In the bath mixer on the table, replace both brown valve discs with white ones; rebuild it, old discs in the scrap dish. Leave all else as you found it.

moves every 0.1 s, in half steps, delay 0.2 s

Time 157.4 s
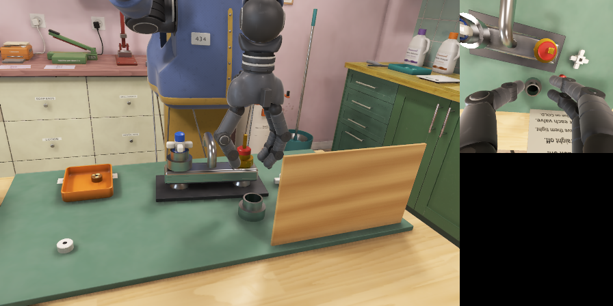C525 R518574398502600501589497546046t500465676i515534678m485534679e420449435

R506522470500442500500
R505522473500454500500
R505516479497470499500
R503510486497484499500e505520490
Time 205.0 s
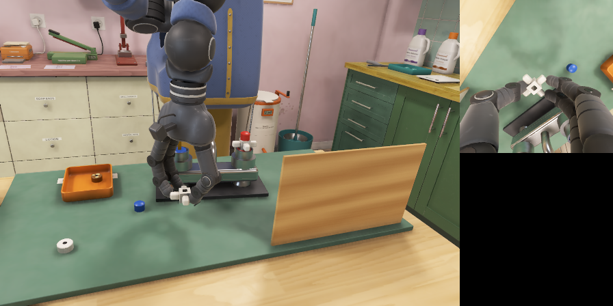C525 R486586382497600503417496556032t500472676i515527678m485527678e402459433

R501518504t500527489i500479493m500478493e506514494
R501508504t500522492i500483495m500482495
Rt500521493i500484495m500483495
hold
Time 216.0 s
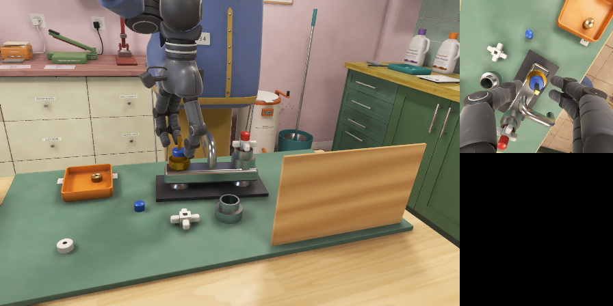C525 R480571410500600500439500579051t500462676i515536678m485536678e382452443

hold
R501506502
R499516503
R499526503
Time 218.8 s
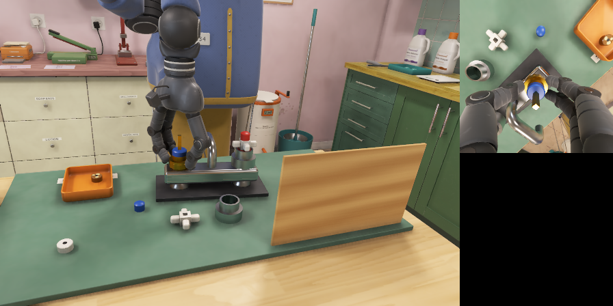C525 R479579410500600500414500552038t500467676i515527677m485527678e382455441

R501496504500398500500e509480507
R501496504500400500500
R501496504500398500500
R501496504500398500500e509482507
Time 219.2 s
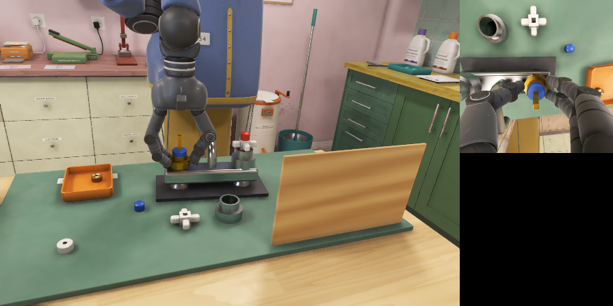C525 R479579410500600500402500479037t500467676i515526677m485527678e385450443

R501496504500400500500
R501496504500400500500e511480507
R501498504500406500500
R499496504500440500500
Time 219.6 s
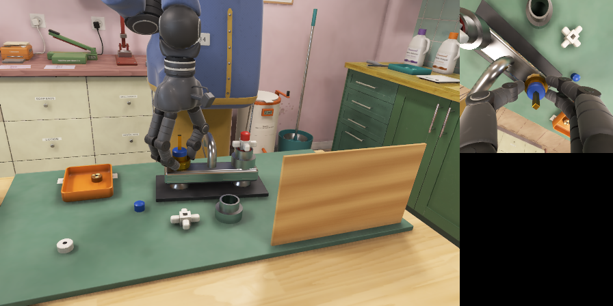C525 R480579410500600500442500418037t500467676i515526677m485527678e387445444

hold
R499498504500496500500
hold
hold
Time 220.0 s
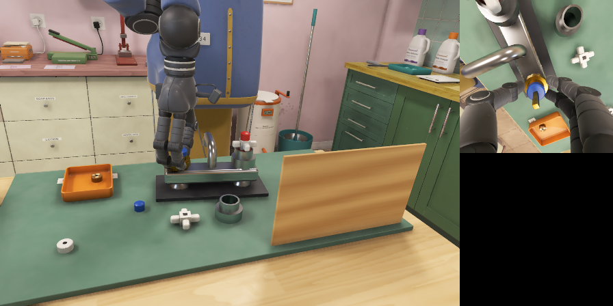C525 R480579410500600500475500403037t500467676i515526677m485527678e388443445

R501498504500500500500
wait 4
R501498502
hold
hold
Rt500517495i500487496
R501496504500504500500t500508498i500494499m500493498
R499496504501508502500t500499500i500501500m500501500
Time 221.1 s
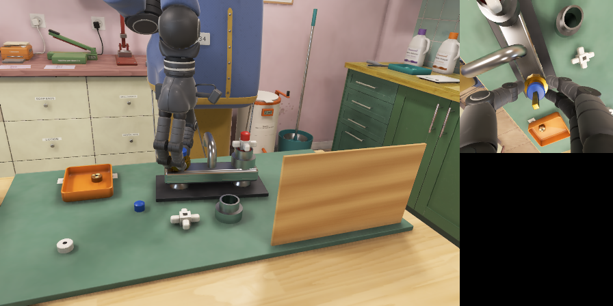C525 R480579410501600500476500403037t500467676i515526677m485527678e388443445

R499498504501508502500t500498500i500501500m500501500
R499498504500508500500t500497500i500502500m500502500
R499496504500510500500t500497500i500503500m500503500
R499498504500518500500t500497500i500504500m500503500
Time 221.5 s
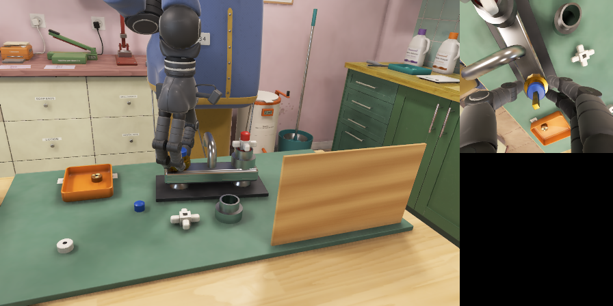C525 R480579410500600500470500405042t500464676i515528678m485530678e388443445

R501498502498548501500t500499500
R503498501498580501500t500501500i500502500e490520491
R503496501500596500500i500504500m500504500
R503498503500598500500
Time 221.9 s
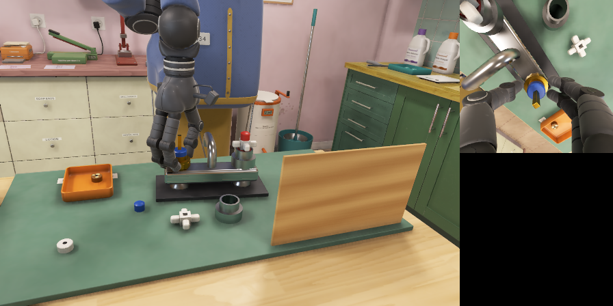C525 R479579410500600500440500420048t500462676i515532678m485532678e387445444

R501498502500598500500t500500501e490524491
R501498502500598500500
R503496503500598500500t500499500i500501500
R503498503498598501500e493524492
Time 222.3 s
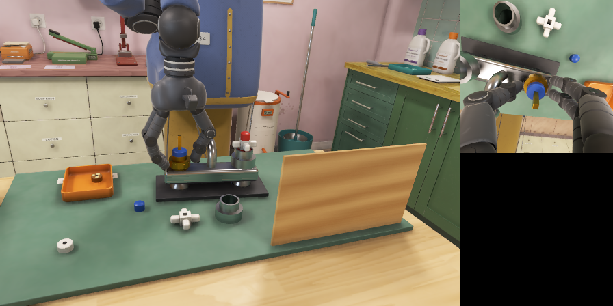C525 R479579410500600500404500471050t500463676i515536678m485536678e385449443

R503496501498596501500
R501498504500596500500
R501498504500598500500e491522493
R501498502500598500500
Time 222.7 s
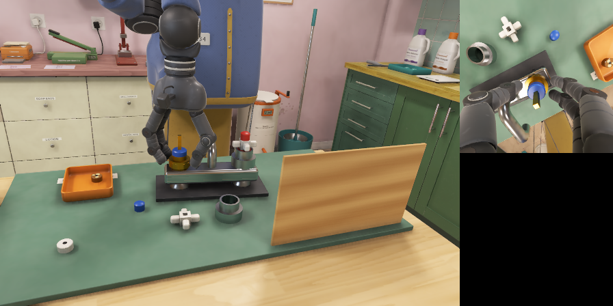C525 R480579410500600500413500549051t500462676i515536678m485536678e382455441

R503496501500596500500
R503498501500598500500e497520492
R501498502501598502500m500499500
R503496503500598500500t500504500i500496500m500495500
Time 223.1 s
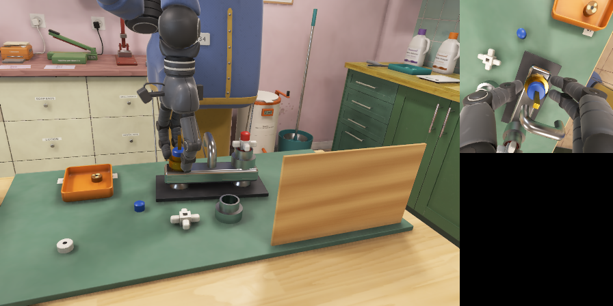C525 R479579410500600500467500595051t500462676i515536678m485536678e381458440

R501496504500598500500e492522495
R499498504500582500500t500504500i500496500m500495500
R503496503500550500500t500504500i500496500m500495500
R503498503500520500500t500499500i500496500m500495500
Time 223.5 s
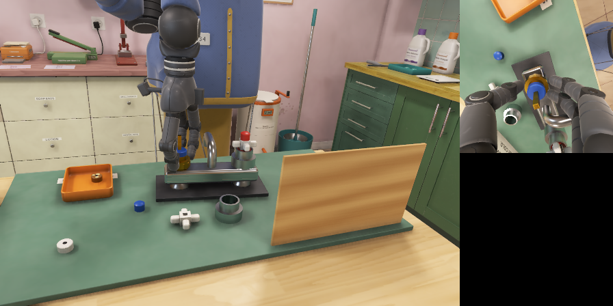C525 R479579410500600500529500596045t500465676i515533678m485532678e380461439

R501498502501502502500t500499500i500496500m500495500
R499498503501478502500t500503499i500499500m500498499
R501498502500442500500t500511498i500494499m500493498e503492501
R501498502500414500500t500518495i500488497m500487496
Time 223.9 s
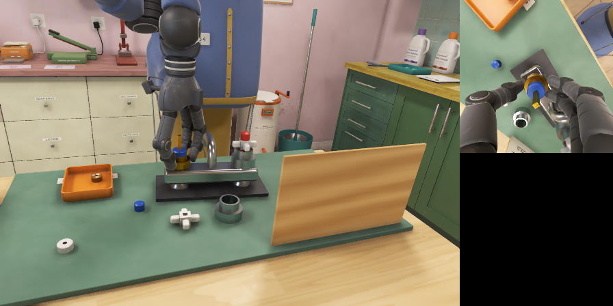C525 R480579410500600501541500591042t500465676i515530678m485528679e380462439

R499498504498402501500t500519494i500485496m500484495e504484505
R499498504500400500500
R499496503500402500500t500519494m500484495e502486506
R501498502500402500500i500486496
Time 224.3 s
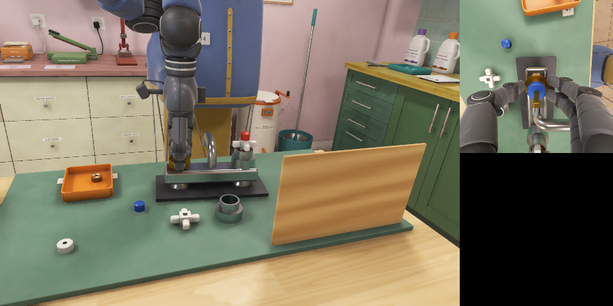C525 R480579410500600500480500598037t500468676i515528678m485527678e381459439

R501498502500402500500e502484506
R501498502500402500500
R501498502500402500500e506484506
R500498500500402500500
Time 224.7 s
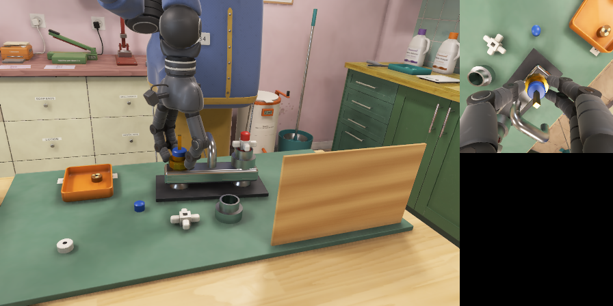C525 R480579410500600500415500553037t500468676i515528678m485527678e383455441

R500496500500402500500e506482506
R500498500500402500500
R501498502500404500500
R501498502500404500500e511482507
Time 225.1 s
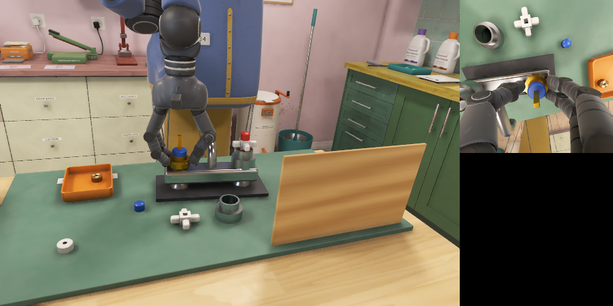C525 R480579411500600500401500484037t500468676i515528678m485527678e384450442

R503498501500402500500
R503498501500402500500
R503498501500402500500e513480506
R503498501500408500500
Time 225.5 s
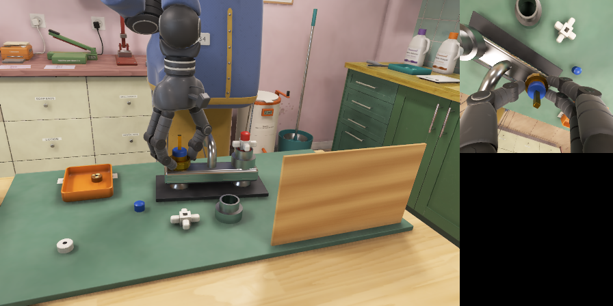C525 R479579410500600500429500429037t500468676i515528678m485527678e386447444

R503498501500442500500
hold
hold
hold
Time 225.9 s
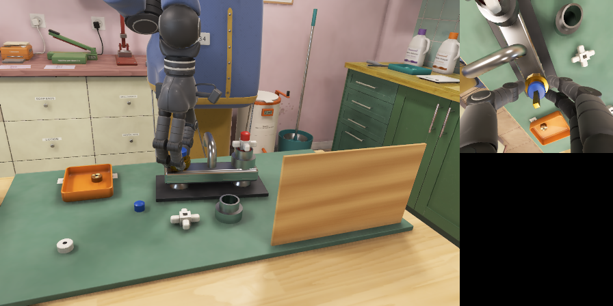C525 R479579410500600501475500403037t500468676i515528678m485527678e388443445

R503498501498504501500t500510498i500493498m500492498
R503498501498506501500t500499500i500499500m500499500
R503498503500508500500t500499500i500502500m500501500
R503498503500508500500t500498500i500503500m500503500
R503498503500510500500t500497500i500504500m500504500
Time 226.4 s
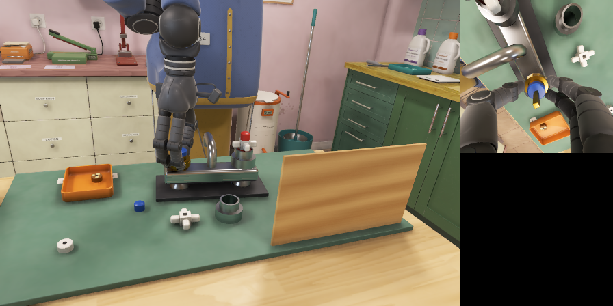C525 R479579410500600500473500404039t500467676i515528678m485527678e388443445

R503498501498518501500t500495500i500507500m500508500
R501498502498550501500i500505500m500508500
R501496504500580500500t500499500m500504500e486520492
R501498504500596500500
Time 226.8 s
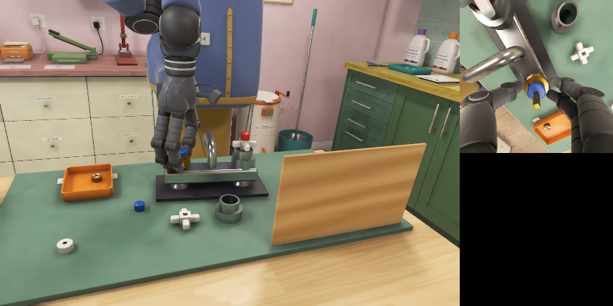C525 R480579410500600500465500406047t500463676i515533678m485532678e388444445

R501498502500598500500
R501498502500598500500e486526492
R501496502498598501500
R503496503498596501500
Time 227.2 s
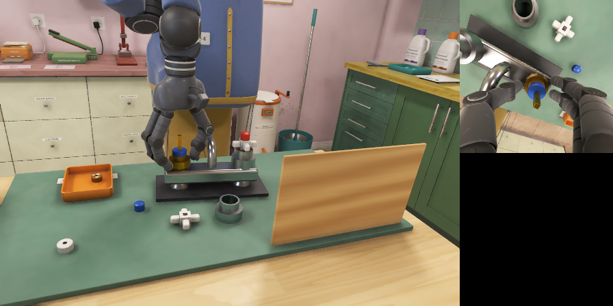C525 R480579410500600500416500446052t500462676i515536678m485537678e385448443

R503498503500598500500e490524491
R501498502500598500500
R501498502500598500500
R501498504500598500500e493522492
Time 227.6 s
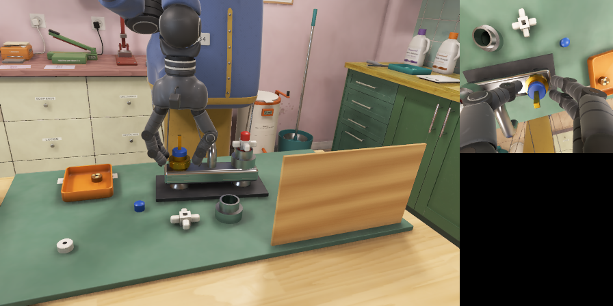C525 R480579410500600500403500525052t500462676i515536678m485537678e383453441

R501498504500598500500
R503496503498598501500
R503498501498596501500e495522493
R501498502500596500500i500499500m500499500
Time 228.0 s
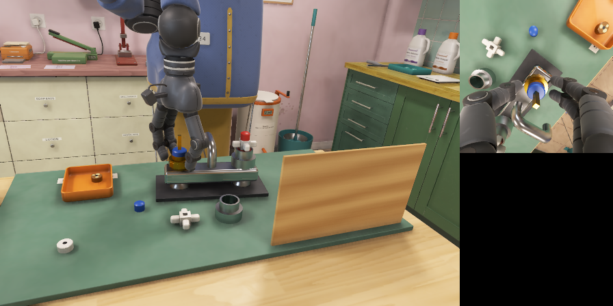C525 R480579410501600500444500583052t500462676i515536678m485537678e381458440

R501498504500598500500t500504500i500495500m500495500e494520494
R501498502500598500500m500495500
R503496501500582500500t500504500i500495500m500495500
R501496502500550500500t500504500i500495500m500495500
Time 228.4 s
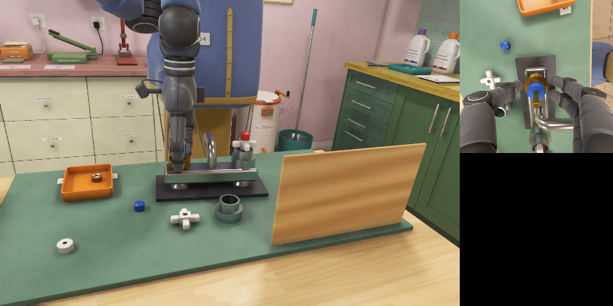C525 R479579410500600500503500600050t500463676i515535678m485535678e380460439

R501498504501520502500t500504500i500495500m500495500
R503498503500502500500t500499500i500499500m500499500e504498501
R503498503500478500500t500506499i500496499m500495499
R501498504500442500500t500514496i500490497m500490497
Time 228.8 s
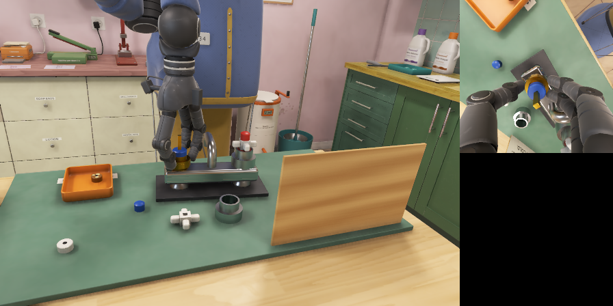C525 R479579410500600500542500591041t500467677i515530678m485530678e379463438

R501498502500414500500t500521493i500485495m500486495e503488503
R501496502500404500500i500486496m500487496
R501496504500402500500i500485496m500486496
R501496504500402500500t500519494e506486504
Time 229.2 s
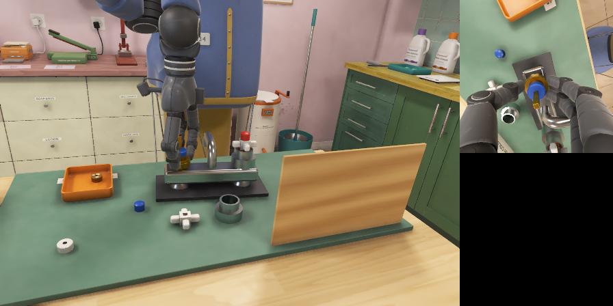C525 R479579410500600500498500600038t500468676i515529678m485528678e381459440

R501496504500402500500
R501496504500402500500
R501496504500402500500e506484506
R501496504500402500500
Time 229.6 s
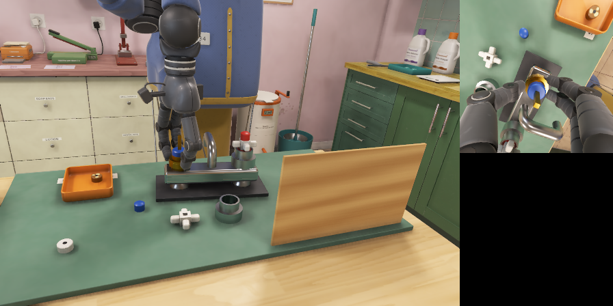C525 R480579410500600500439500579037t500468676i515528678m485528678e382456440

R501496504500402500500
R501498502500404500500e508482505
R501498502500404500500
R501496502500402500500
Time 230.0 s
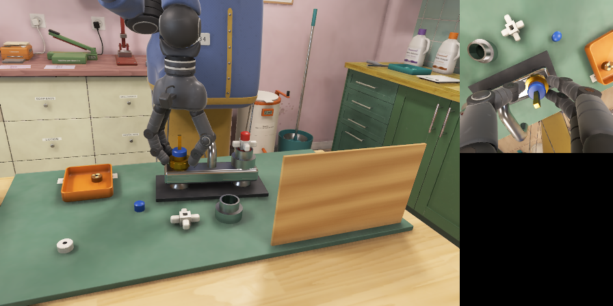C525 R480579410500600500402500520037t500468676i515528678m485528678e383453442

R501498502500402500500e510484505
R501498502500402500500
R501496502500402500500
R501496502500402500500e513482506
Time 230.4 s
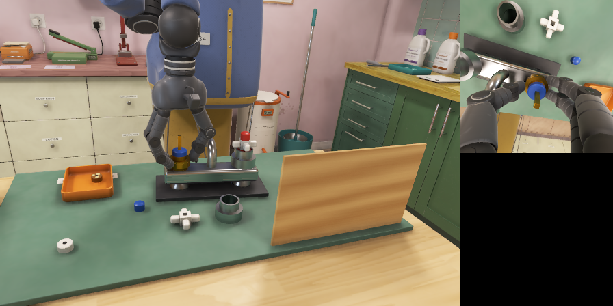C525 R480579410501600500413501451037t500468676i515528678m485528678e385448443

R501498502498410501500
R501498502498442501500
hold
hold
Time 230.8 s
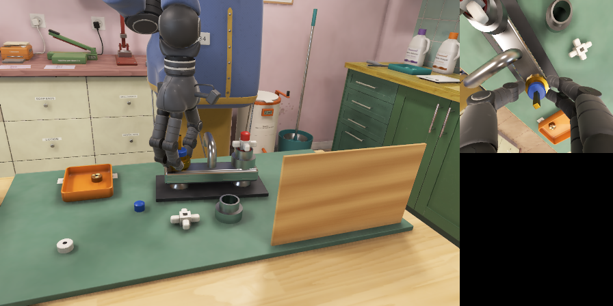C525 R480579410500600500466500406037t500468676i515528678m485528678e388444445

hold
R501496502500504500500t500510497i500493498m500493498
R501498502500506500500t500501500i500499500m500499500
R501498502498508501500t500499500i500501500m500501500
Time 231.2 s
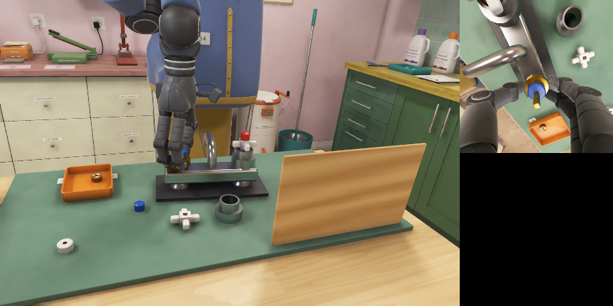C525 R480579410500600500474500403038t500468676i515528678m485528678e388443445

R501496502498508501500t500498500i500503500m500503500
R501498504501510502500t500497500i500504500m500504500
R501498504500518500500t500496500i500507500m500506500
R503498501500550500500t500496500m500505500
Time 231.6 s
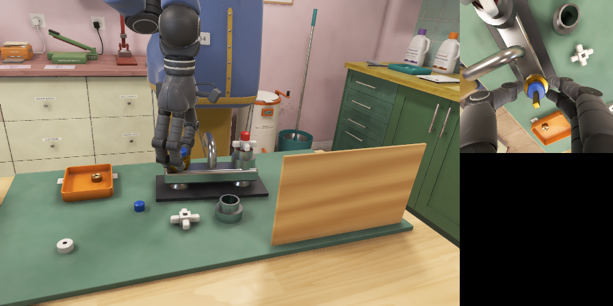C525 R479579410500600500469500405044t500465676i515531678m485531678e388444445

R501496502500580500500t500499500e491520493
R501498504500594500500i500501500
R501498504498598501500m500501500
R501498502498598501500e490524491
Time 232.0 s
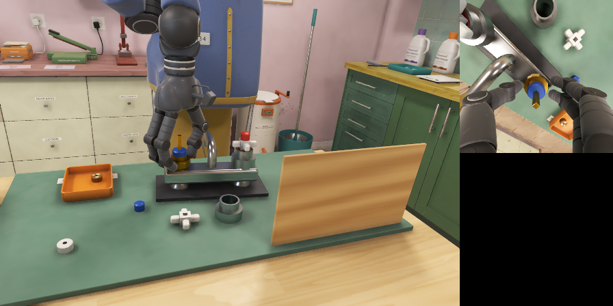C525 R480579410500600500433500426052t500462676i515536678m485536678e387446444

R503496501500598500500
R503496503500598500500
R501498504500596500500e493522492
R501498502500596500500
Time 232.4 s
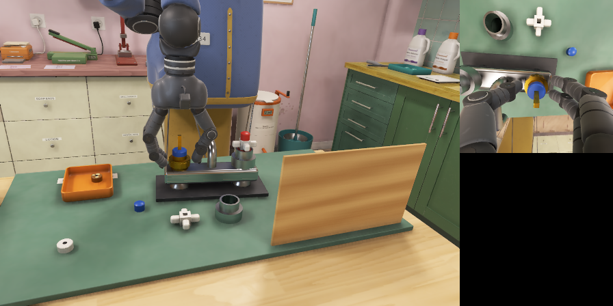C525 R480579410500600500400500498052t500462676i515536678m485536678e384452442

R501498502500598500500
R501498502500598500500e493524492
R501496502501598502500
R503496503500598500500
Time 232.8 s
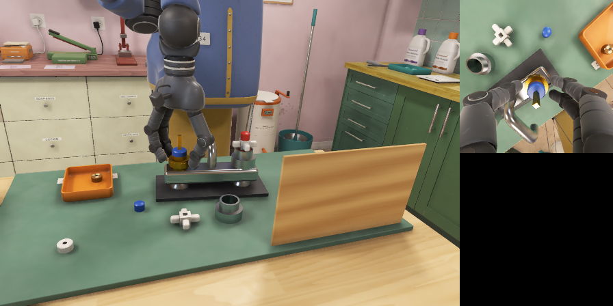C525 R479579410500600500423500564052t500462676i515536678m485536678e382456441

R503498503498598501500e494520494
R501498502498596501500i500499500m500499500
R503496503500598500500t500504500i500495500m500495500
R501498504500598500500e494520494
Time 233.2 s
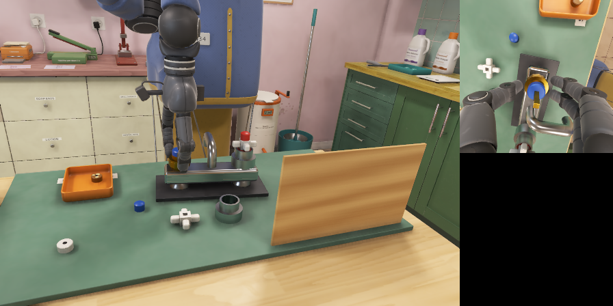C525 R480579410500600500476500597052t500462676i515536678m485536678e381459440

R501498502500582500500t500504500i500495500m500495500
R501496502500550500500t500504500i500495500m500495500
R501498504501520502500t500504500i500495500m500495500
R501498504501502502500t500500501i500499500m500499500
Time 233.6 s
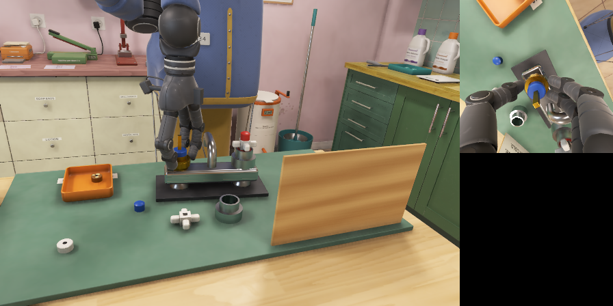C525 R479579410500600500541500591041t500467676i515530678m485531678e379462439

R501498504500478500500t500506499i500496499m500495499
R501498502500442500500t500515496i500491497m500490497e499492503
R501498502500414500500t500520493i500486496m500486496
R501496504500404500500i500486496e504486505
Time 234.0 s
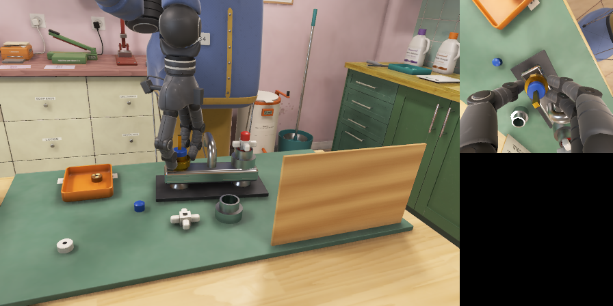C525 R479579410500600500524500597039t500468677i515529678m485529678e380461439

R501496504500402500500t500520494i500484496m500484496
R501496504500402500500e504484505
R501496504500402500500
R501496504500402500500
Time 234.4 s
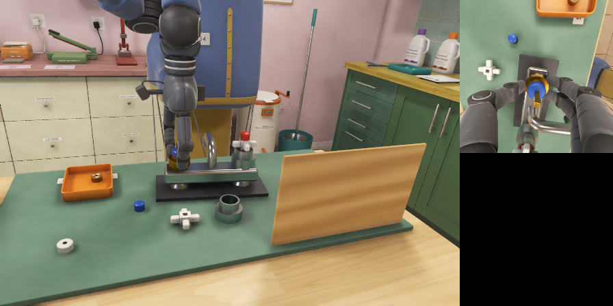C525 R480579410500600500455500589037t500469676i515528678m485528678e381457440

R501496502500402500500e506484506
R501496502500402500500
R501494502500402500500
R501494502500402500500e508482505
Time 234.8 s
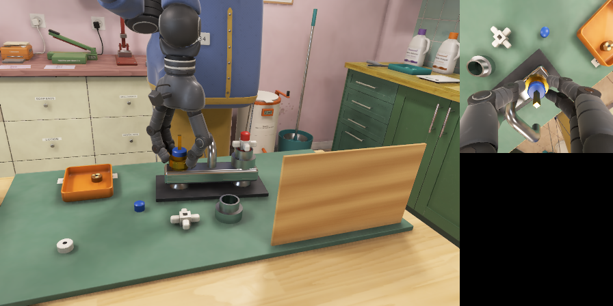C525 R480578410500600500407500537037t500468676i515528678m485528678e383453442

R501494502500404500500
R501494502500404500500
R501494502500402500500e511480507
R501494502500402500500
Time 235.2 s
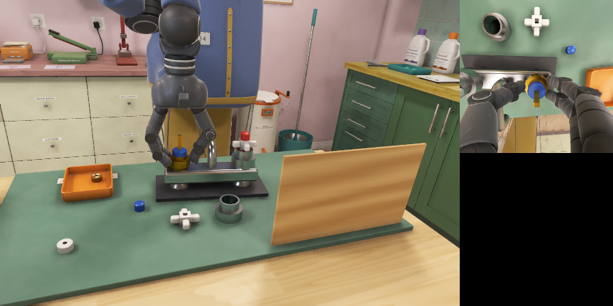C525 R480578410500600500406500467037t500468676i515528678m485528678e384450443

R501494502498402501500
R501494502498404501500e512480509
R501494502500410500500
R501494502500442500500
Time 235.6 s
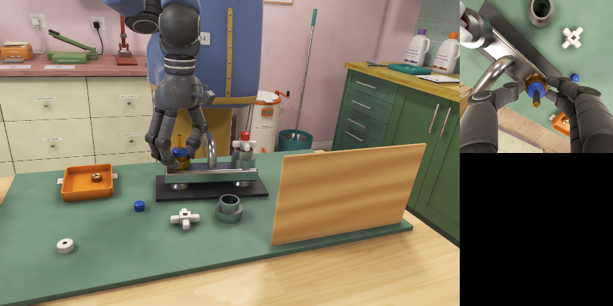C525 R480578410500600500444500417037t500468677i515528678m485528678e386446444

hold
hold
hold
R501498502500500500500
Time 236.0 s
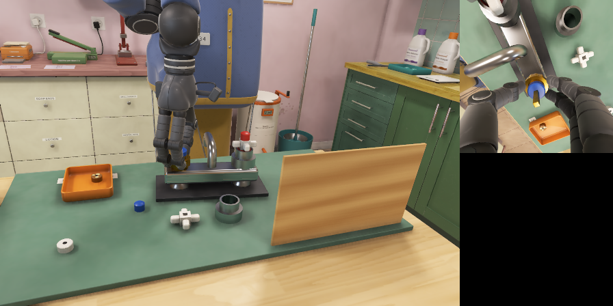C525 R480578410500600500475500403037t500468677i515528678m485528678e387443445

hold
R501496502
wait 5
R501496502500502500500t500514496i500490497m500490497
R501494502498506501500t500504499i500497499m500497499
R501494502498508501500t500499500i500501500m500501500
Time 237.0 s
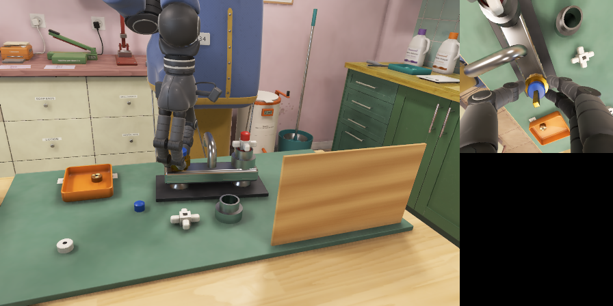C525 R480578410501600501475501403037t500468677i515528678m485528678e387443445

R501494504499508503500t500498500i500502500m500502500
R501494504501510502500t500498500i500504500m500503500
R501496504500518500500t500497500i500505500m500505500
R501498502500548500500t500496500i500507500m500507500
